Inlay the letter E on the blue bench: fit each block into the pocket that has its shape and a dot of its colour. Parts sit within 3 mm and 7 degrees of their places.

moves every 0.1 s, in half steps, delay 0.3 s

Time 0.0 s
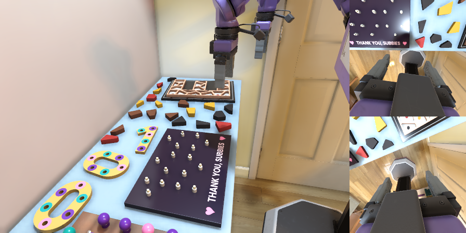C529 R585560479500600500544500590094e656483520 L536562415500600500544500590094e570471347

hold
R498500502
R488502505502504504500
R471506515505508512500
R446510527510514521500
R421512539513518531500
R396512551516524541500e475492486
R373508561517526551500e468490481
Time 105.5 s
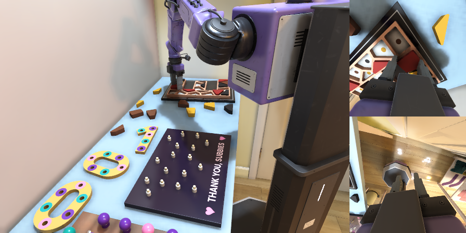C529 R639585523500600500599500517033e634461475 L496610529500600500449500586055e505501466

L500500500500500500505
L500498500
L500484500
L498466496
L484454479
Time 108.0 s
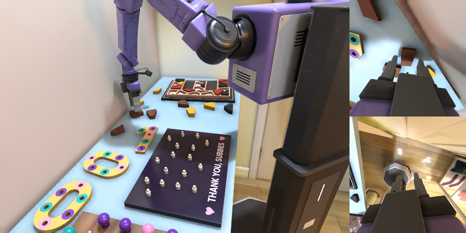C529 R639585523500600500599500517033e634461475 L450609468500600500456500590055e474485428

hold
hold
L500514500500502500500
L500526500
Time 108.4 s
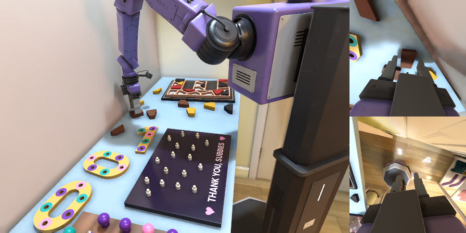C529 R639585523500600500599500517033e634461475 L449611468500600500456500590055e474486429

L500528500
L500520500500502500460
L500508500500502500460
L500502500500500500460
hold
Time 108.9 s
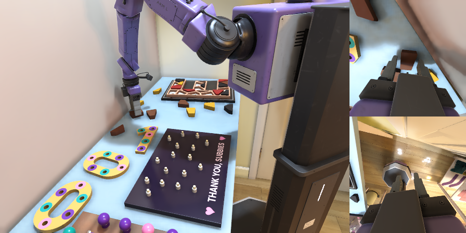C529 R639585523500600500599500517033e634461475 L450614468500600500457501590055e473488430

L500498500
L500478498
L502458500502504502500e510472475
L509446511502518502500
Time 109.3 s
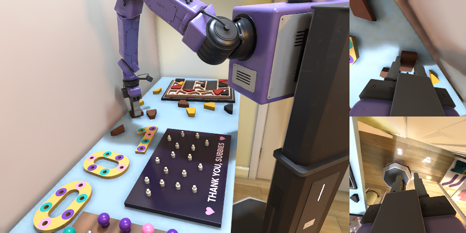C529 R639585523500600500599500517033e634461475 L450615468500600499457501590038e473489431

L522448524500538500500
L538458543498564500500
L550466562498584500500
L561474573500598500500e501502508
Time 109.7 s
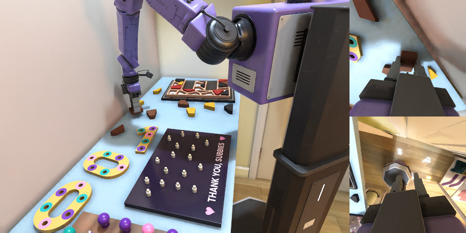C529 R639585523500600500599500517033e634461475 L450609469500600500461500592038e474485428

L567478580500604500500e495512512
L572484582500608500500
L572486584500608500500
L572490586500608500500
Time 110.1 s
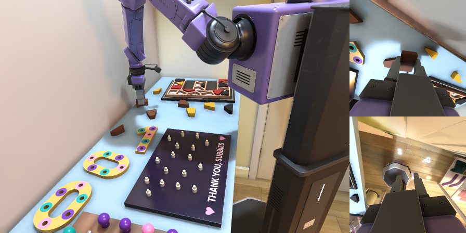C529 R639585523500600500599500517033e634461475 L457604477500600500502500600038e476484428

L572490586500608500500
L572492586500608498500e495536537
L572492586502608498500e495540539
L572494584502608498500e498542542
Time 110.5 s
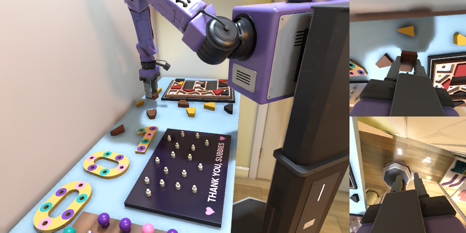C529 R639585523500600500599500517033e634461475 L470602492499600499561501579038e475487433

L570496584502608500500e504542548
L567502580502608500500e508544549
L563508575500606500500e510548549
L554514561500590500500e510546543
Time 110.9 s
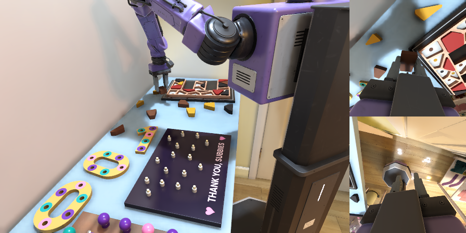C529 R639585523500600500599500517033e634461475 L479601503500600500592500540038e475492438

L540520545500572500500
L525522528502546500500
L511522513
hold
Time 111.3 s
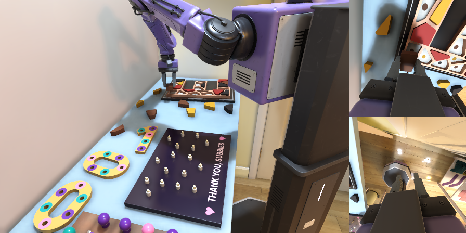C529 R639585523500600500599500517033e634461475 L489603515500600499599500484038e477500447

hold
hold
hold
hold
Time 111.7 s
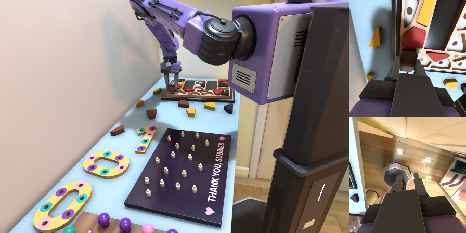C529 R639585523500600500599500517033e634461475 L490605516500600500596500473038e477503448

L500504500
L500510500500498500500
L500514500
L500516500
L500516500
L500516500
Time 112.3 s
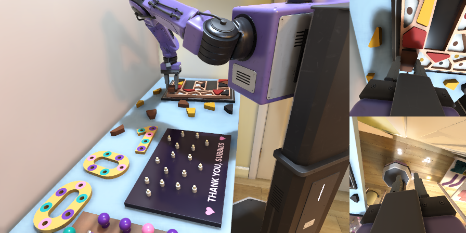C529 R639585523500600500599500517033e634461475 L490606516500600500596500473038e477503449

L500516500
L500514500
hold
hold
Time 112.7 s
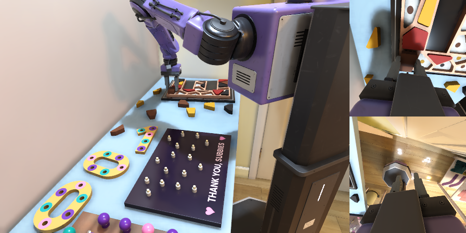C529 R639585523500600500599500517033e634461475 L490609516500600500597500474038e477504450

hold
hold
L502500500500500500510
L502500500500500500505
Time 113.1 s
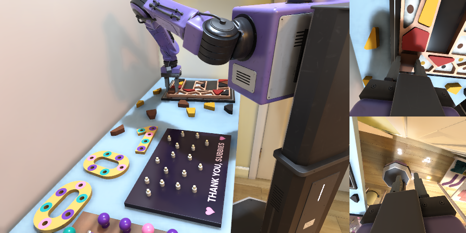C529 R639585523500600500599500517033e634461475 L490610516500600500597500474038e477505450

hold
hold
L500496500
L500482500
L496466498
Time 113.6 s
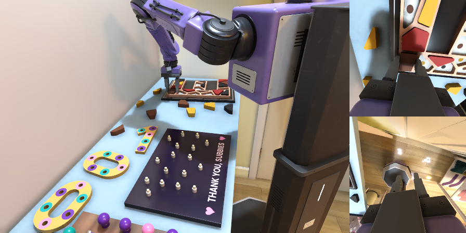C529 R639585523500600500599500517033e634461475 L491610516500600500597500474043e478505450

L479458488500506502500
L454458476500512502500
L422468459501520506500e459486441
L393478445501528510496e447494426
